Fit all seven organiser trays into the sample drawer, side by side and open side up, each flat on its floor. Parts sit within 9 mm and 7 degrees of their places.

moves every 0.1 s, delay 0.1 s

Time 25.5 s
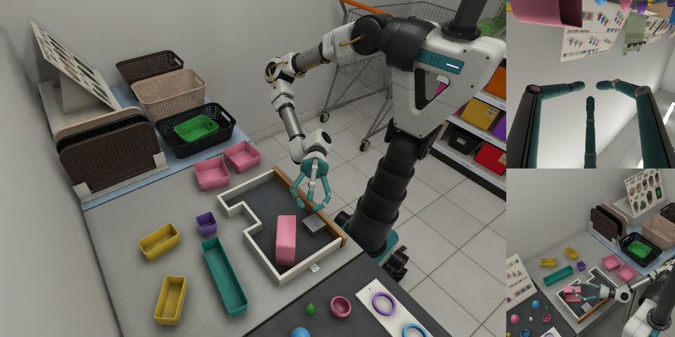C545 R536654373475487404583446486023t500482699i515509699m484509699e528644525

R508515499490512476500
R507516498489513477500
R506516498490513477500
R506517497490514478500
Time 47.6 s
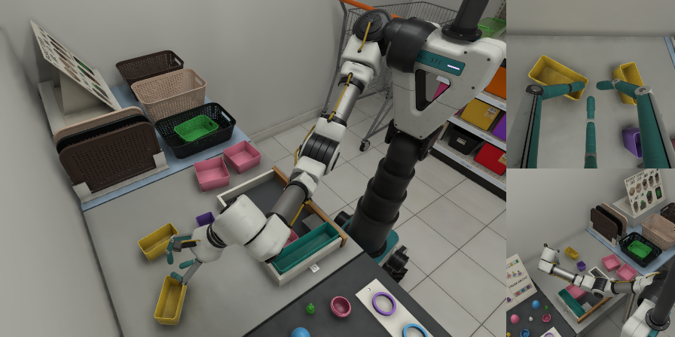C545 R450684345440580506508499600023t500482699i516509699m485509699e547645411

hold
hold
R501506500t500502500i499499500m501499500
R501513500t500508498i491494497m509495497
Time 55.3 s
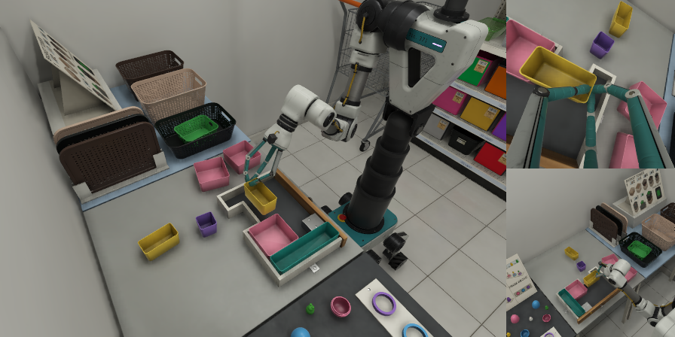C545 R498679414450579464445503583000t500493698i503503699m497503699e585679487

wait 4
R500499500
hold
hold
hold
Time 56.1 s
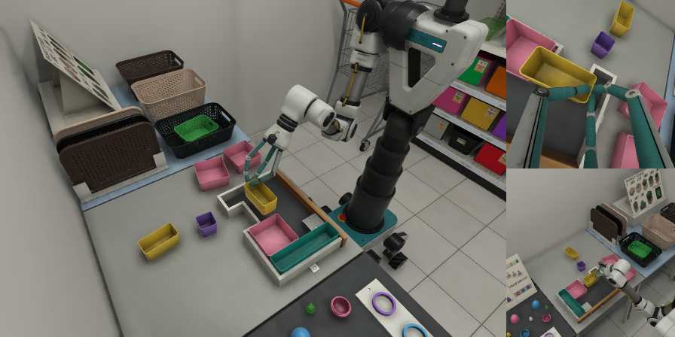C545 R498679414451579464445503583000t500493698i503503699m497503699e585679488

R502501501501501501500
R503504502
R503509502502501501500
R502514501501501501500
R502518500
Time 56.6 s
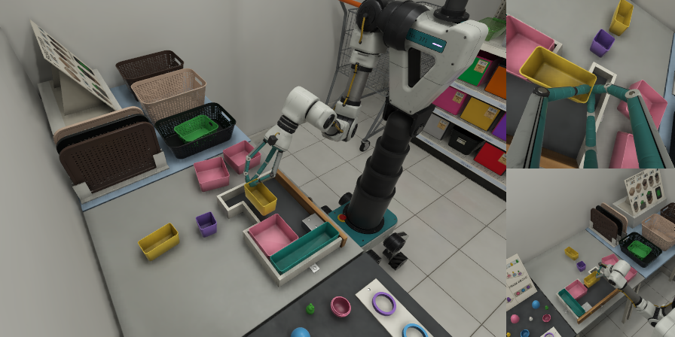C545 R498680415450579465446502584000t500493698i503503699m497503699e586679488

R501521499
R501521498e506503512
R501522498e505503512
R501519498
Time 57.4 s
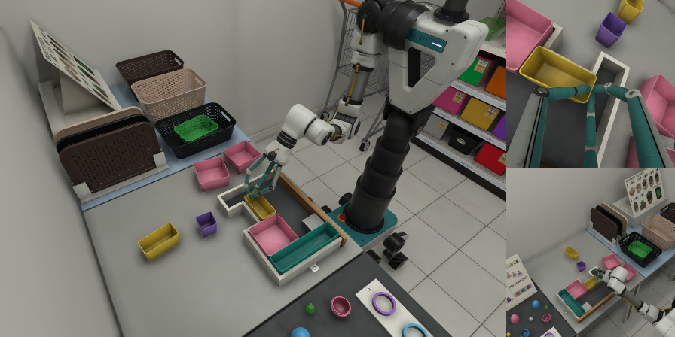C545 R498694414449579466446501584000t500493698i503503699m497503699e591681494

hold
R501499499t500524490i470482482m530482483
R501500499t500508497i489493495m511494495
R501499499t500499500i501500500m499500500
Rt500499500i501500500m499500500
R501498500t500499500i501500500m499500500
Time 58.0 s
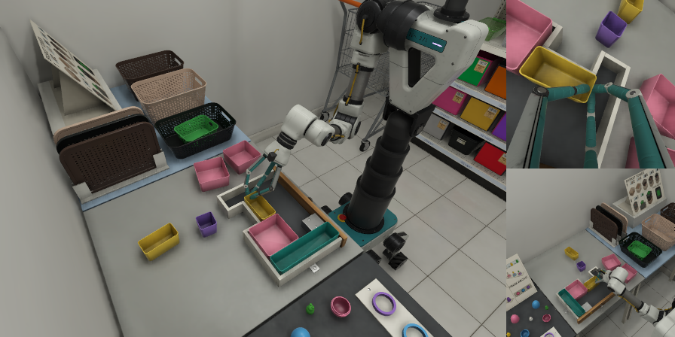C545 R498694414449579466446501584001t500491698i505504700m495504699e591681494

R501496500t500499500i501501500m499501500
R501490500t500495500i505503500m494503500
R501484500t500489500i510505499m491505500
R501477499t500490501
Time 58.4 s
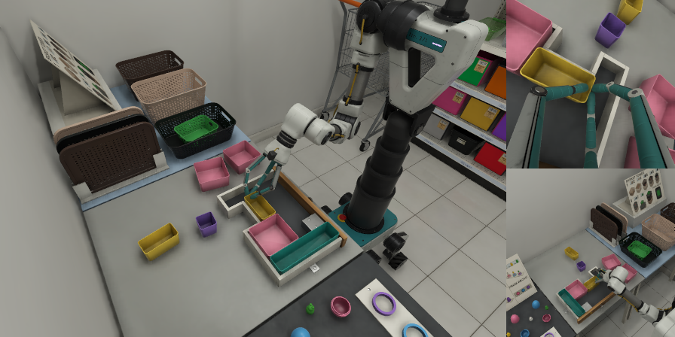C545 R498692415449579466446501584009t500487698i508506700m491506699e590681494

R499472498t500496501m495502500
R488467493500499500500t500502500e476491482
R474468487t500503500e464487478
R457477479501498500500t500501500e454482476
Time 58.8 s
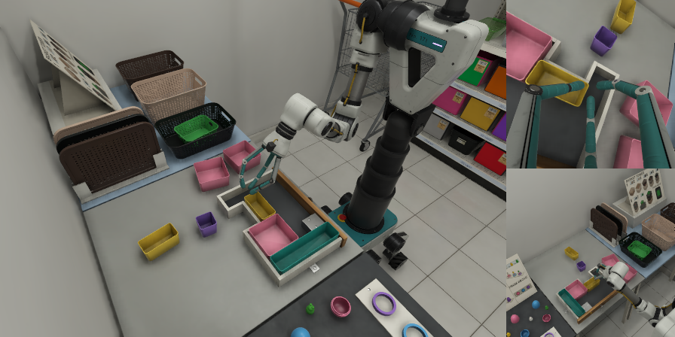C545 R495683413449579466446501584024t500481699i516509699m485509699e587680489

R444488473501497500500e450479476
R437495470501496500500e449475478
R434498469500496500500e449472480
R434498469500496501500e450468481
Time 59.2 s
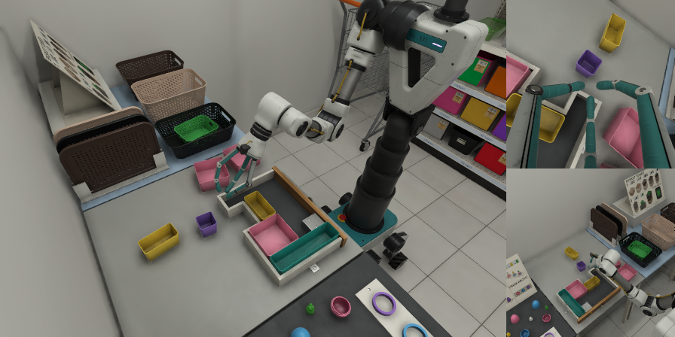C545 R476679404451580465443500582023t500482699i516509699m485509699e570672481

R434498469500496501500e451464482
R435499469500496501500
R435501469499496501500
R437506470499497501500
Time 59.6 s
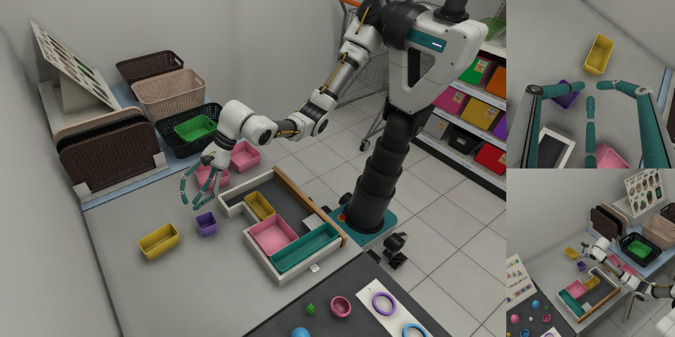C545 R452679392453580464439500579023t500482699i516509699m485509699e552660473

R442510473499497501500
R454512479500497501500
R468510485
R483506492
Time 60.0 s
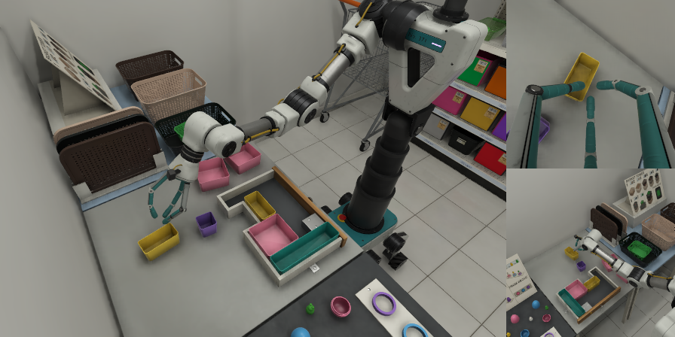C545 R432683383454580462436500577023t500482699i516509699m485509699e539642465

hold
hold
hold
R502499500
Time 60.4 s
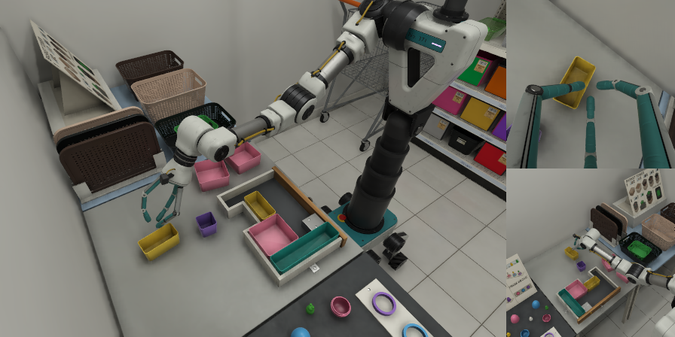C545 R429684381454580461435500576023t500482699i516509699m485509699e536637463

hold
hold
R502498500
R503498500
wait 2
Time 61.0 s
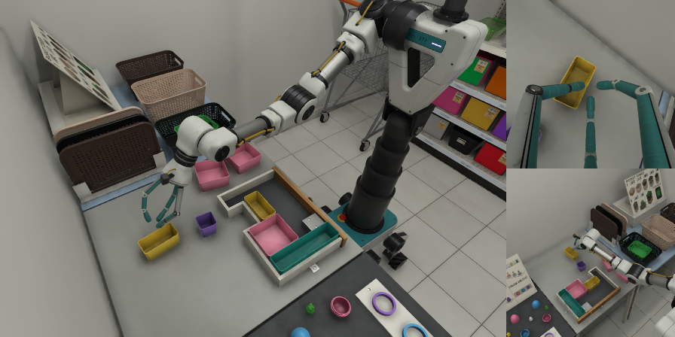C545 R429684381454580461436500576023t500482699i516509699m485509699e536638463

hold
R502505500t500502500i499499500m502499500
R502512500t500503499i497498499m504498499
R502519501t500509497i489493496m512493496
R502521501t500501500i499500500m501499500
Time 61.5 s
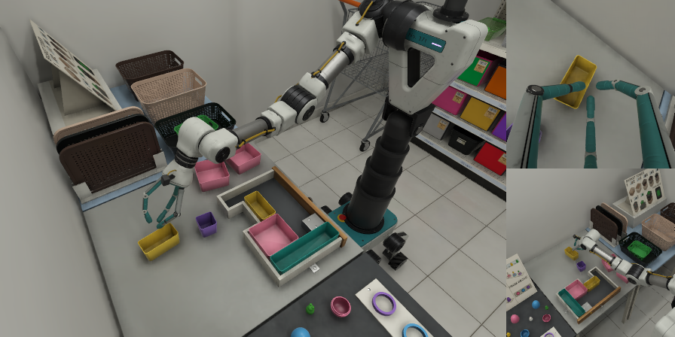C545 R430686381454580461436500576020t500484699i515509699m486508699e537638463

R502520501t500505499i494497498m506496498
R502517500t500496502i505503503m493504503
R502510500
R502504500
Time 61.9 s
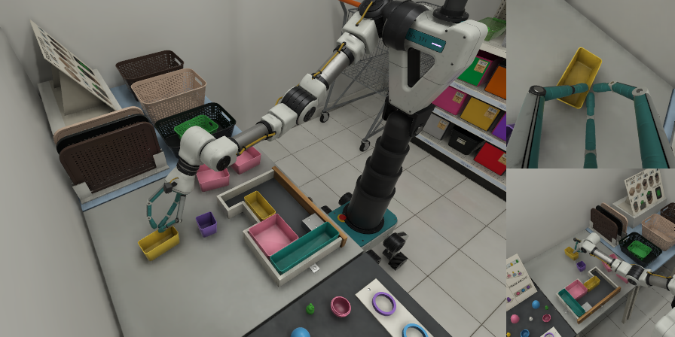C545 R430694382454580461436500576008t500488698i509506697m492504698e538639463

Rm498501500
hold
hold
Rt500504500i496497500m504498500
hold
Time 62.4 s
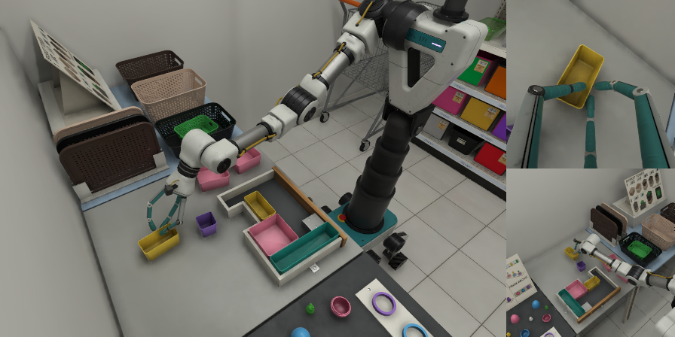C545 R430695382454580461436500576018t500485699i513508700m486508699e538639463

Rt500504500i496497500m504498500
Rt500504500i495498500m504498500
Rt500504500i495498500m504498500
Rt500505500i495498500m504498500
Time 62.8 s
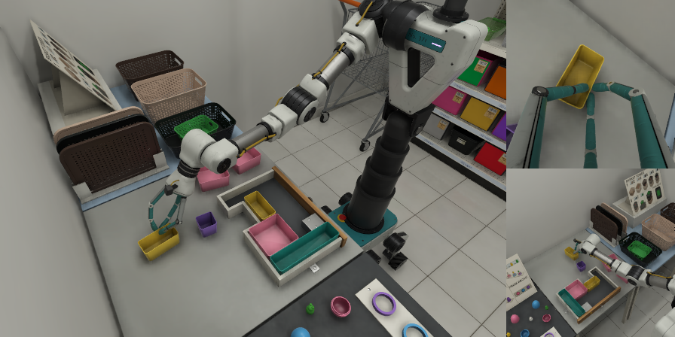C545 R430695382454580461436500576007t500490699i508505700m491505699e538639463

Rt500499500i495496500m504497500
Rt500502499i498498499m501499499
Rt500514494i484489491m516490492
Rt500527488i469482481m530483482
Rt500534483i460476473m539477474
Rt500532484i462476474m538478475
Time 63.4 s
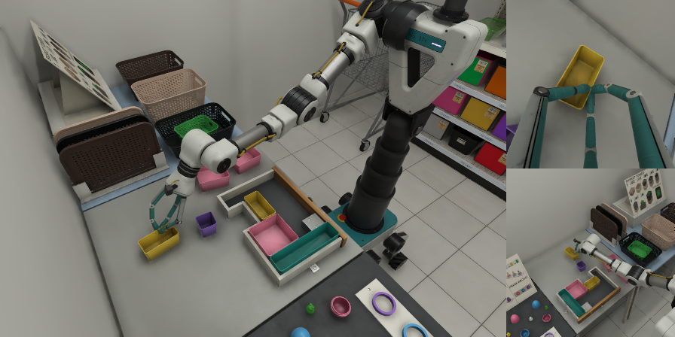C545 R430695382454580461436500576000t500493699i503503699m495503698e538639463

R502492500t500531485i462476475m538478476
R502482501
R506468503e497503507
R512456508499500501500e500510511
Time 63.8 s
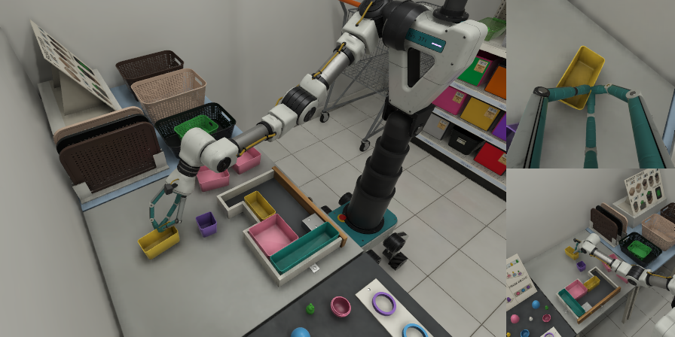C545 R430693382454580461436500576000t500494698i503503699m496503698e538639463

R525454517
R539461526499502501500
R552475535500503500500
R559487540500504500500
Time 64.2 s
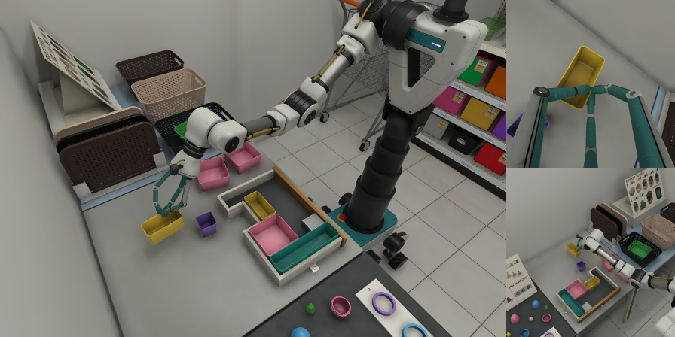C545 R436678387453579461436500577000t500494698i503503699m496503698e541647469

R561495543501503499500e537544527
R562499543501503499500e539541528
R562500543501504499500e540536527
R563500543e543533526
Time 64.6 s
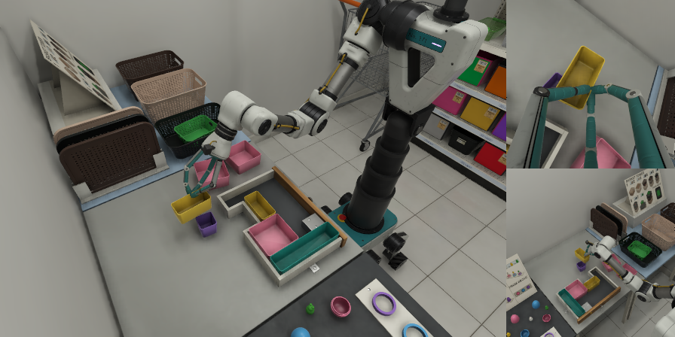C545 R457675402451579463439500579000t500494698i503503699m496503698e554664478

R561500542501504499500e543529525
R558502540501503499500e542525524
R550503533501503499500e537519522
R539504526e530514518
